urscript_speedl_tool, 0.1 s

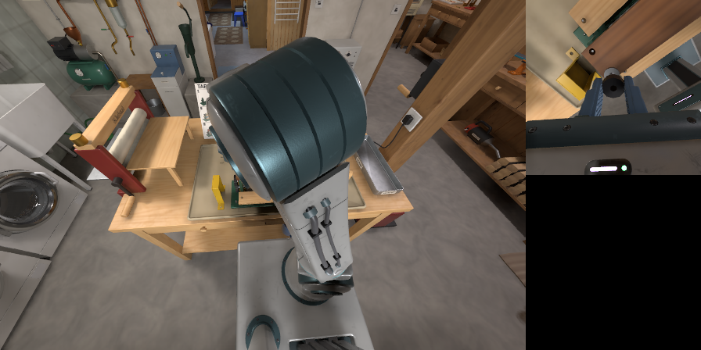R -89 504 395, -1 100 0, 87 1 -49, 27. Base. Camera 741, 0 81 59, 100 0 0

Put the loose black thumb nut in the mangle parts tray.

speedl(in_tool([0.000, 0.000, 0.000, 0.00, 0.00, 0.00]), a=5)
rq_move(255)
set_base([0.000, 0.000, 0.00])
